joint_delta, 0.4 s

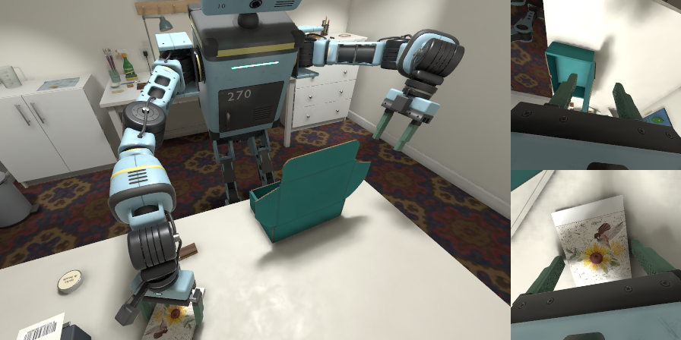R joints 105 27 -111 31 -78 62 -148, 686 -410 826, 16 -8 -98, -46 -89 0, 110. L joints 116 44 -82 84 -75 85 -45, 569 217 1057, 4 -35 -94, 100 6 2, 60. Torso joints 441. Base. Camera 954 -304 1391, -74 27 -62, 36 93 -2

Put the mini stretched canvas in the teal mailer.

R485486505470504495486500 L499500500501500499500500 B500500500
